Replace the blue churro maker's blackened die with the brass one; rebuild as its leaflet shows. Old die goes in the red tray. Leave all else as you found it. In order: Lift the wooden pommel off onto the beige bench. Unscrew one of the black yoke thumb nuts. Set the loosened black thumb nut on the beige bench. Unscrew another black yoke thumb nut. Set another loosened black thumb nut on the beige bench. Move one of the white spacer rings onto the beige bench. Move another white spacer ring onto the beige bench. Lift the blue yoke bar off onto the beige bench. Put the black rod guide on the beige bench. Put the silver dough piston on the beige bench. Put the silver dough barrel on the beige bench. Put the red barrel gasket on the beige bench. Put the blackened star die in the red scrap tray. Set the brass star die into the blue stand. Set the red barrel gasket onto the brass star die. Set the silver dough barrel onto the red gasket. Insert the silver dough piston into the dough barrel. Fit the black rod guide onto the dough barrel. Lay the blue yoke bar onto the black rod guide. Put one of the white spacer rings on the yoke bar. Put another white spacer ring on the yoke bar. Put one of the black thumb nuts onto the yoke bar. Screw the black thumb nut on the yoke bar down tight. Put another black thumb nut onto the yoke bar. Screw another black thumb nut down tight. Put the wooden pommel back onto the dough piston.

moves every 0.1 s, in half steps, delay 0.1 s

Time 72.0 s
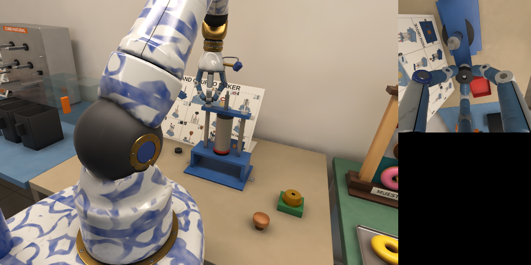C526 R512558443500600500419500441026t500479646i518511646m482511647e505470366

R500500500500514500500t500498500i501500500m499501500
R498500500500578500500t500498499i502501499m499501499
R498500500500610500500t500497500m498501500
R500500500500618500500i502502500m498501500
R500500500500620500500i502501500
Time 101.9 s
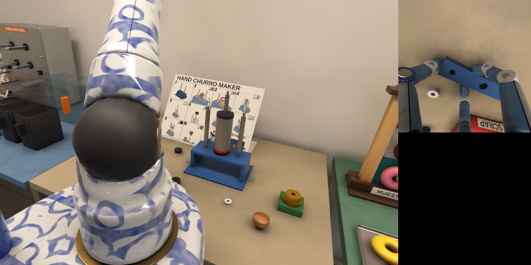C526 R459623411499600500410499543050t500451647i521512646m477513646e471482389

R502508500t500499500i502502500m498502500
Rt500497500i503503500m497503500
Rt500491500i514509501m486509501
Rt500483500i527516500m474516500
Rt500477499i536521498m467520499
Rt500487499i535520496m468518497
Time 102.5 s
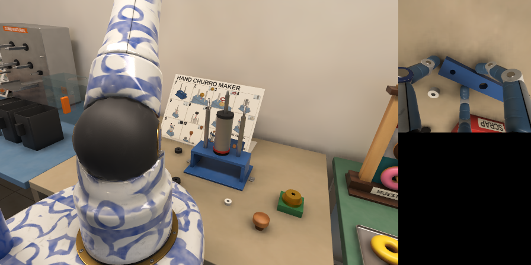C526 R459623411500600501410499543068t500442647i529517646m469518646e471482388

Rt500499500i527515496m476514497
R502502502t500512500i508504499m491505499
R502478502t500512501i492495503m508495502
R504450503t500514501i481489504m518489503
R512416502500504500500t500512500i478488502m522487502
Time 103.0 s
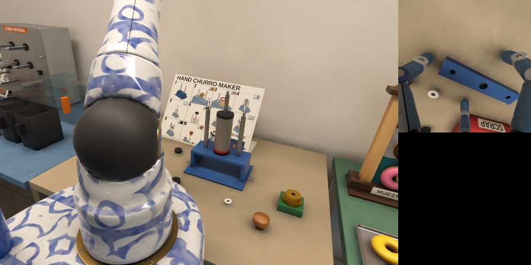C526 R459622412500600500410500543116t500439646i560535644m441534644e471481388

R523390507500510500500t500511500i482489501m518489501
R538378516500512500500t500493500i500500501m501500501
R551378520498512500500t500495500i501500500m499500500
R560382524498514500500t500501500i497498500m502499500
R566384527498514502500t500511500i496498500
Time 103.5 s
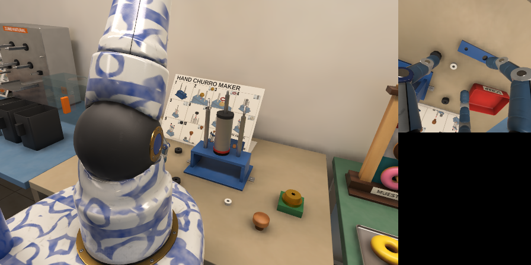C526 R467593414500600501414499550086t500443647i543525647m459524647e483465368

R572388528498514502500t500512500i496498500
R577392532498514500500t500501500i497499500m503498500
R581394534498516500500t500504499i490494498m509495498
R585398535498516500500t500504500i498499500m501500500
R591404536500516500500t500506499i497498499m504498499
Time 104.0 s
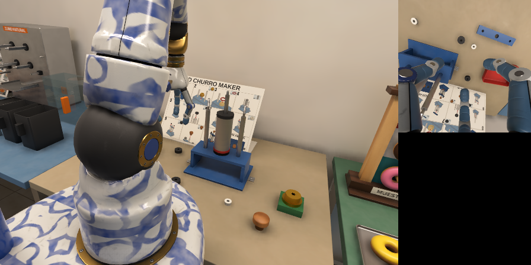C526 R486563422500600501421499562069t500453647i536521646m465520646e486457352

R597410537500518500500t500503500i503502501m496502501
R602424540498520500500
R604444541498520500500
R593478537500518500500
R578512530500516498500
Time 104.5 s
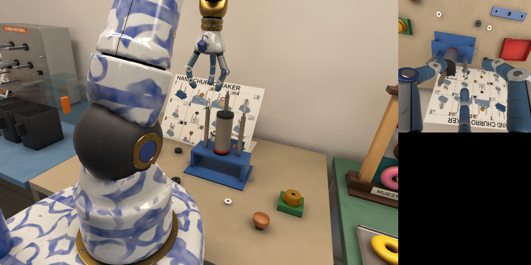C526 R512542432499600500433499574066t500459646i536521647m465520647e493460354

R559554522500514498500
R542588516500512498500
R523600509502508498500
R508596502502504498500t500503500i497498500m503499500
R500574500t500505500i495497500m505498500
